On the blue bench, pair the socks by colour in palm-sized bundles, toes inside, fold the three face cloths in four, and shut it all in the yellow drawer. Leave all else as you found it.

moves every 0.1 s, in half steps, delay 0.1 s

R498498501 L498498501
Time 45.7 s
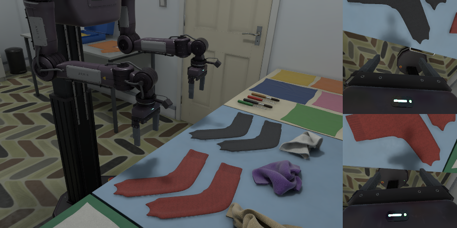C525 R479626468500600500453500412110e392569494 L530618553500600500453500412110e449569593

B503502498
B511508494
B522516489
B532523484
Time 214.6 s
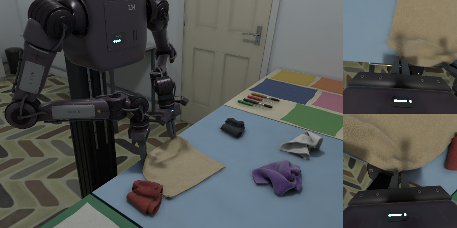C525 R476651472509599495487496401005e384594452 L503646502519597486439500421004e493584599

R512462482494528485500 L509478489494500495500
R512462482493528483500 L513476491494500495500
R514462481492526484500 L512474489494500492500
R515462480494522485500 L515472487494500492500
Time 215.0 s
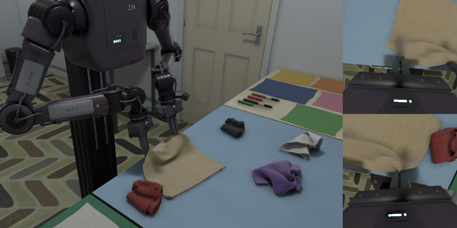C525 R479642468519597486465493406004e387591437 L506640500523596482439499421004e500582599

R517462479497518485500 L520470484494500492500
R519462478497516485500 L518468480494500492500
R520462476495516486500 L524466479493500490500
R525460476494518485500 L527464476492500491500
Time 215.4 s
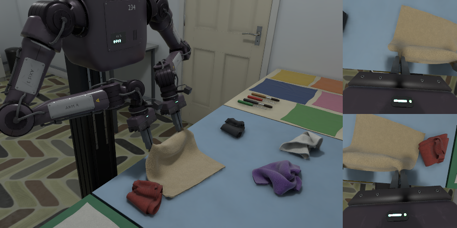C525 R483634463528594480452495412004e391587426 L511634496530593477439500421004e511580596

R526460475496518483500 L532460473492500491500
R528460474497516485500 L535458469493500490500
R524462474495514486500 L532460473494500492500
R516476484496510491500 L520476484497498495500
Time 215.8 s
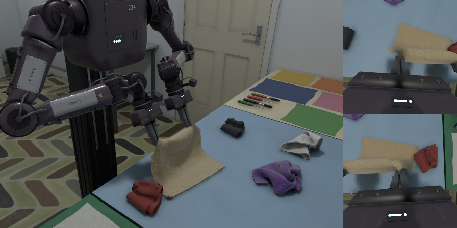C525 R489625457536590473441499419004e397584419 L518625490536589472439500421004e514580593

R504492495 L505492497498498497500
hold
L498500501500500500500
hold
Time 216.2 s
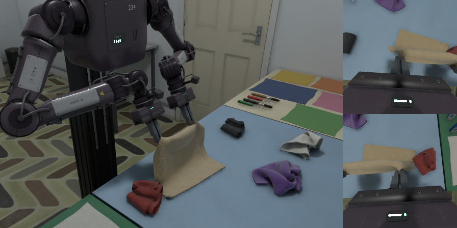C525 R491623456537588471439500421004e399583417 L520623488537588471439500421004e516580592

hold
hold
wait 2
L499500503
hold
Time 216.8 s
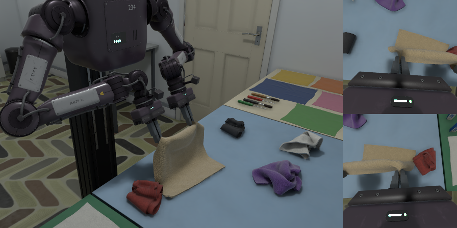C525 R491623456537588471439500421004e399583417 L520623488537588471439500421004e515580592

L498500501
hold
hold
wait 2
Le480508506
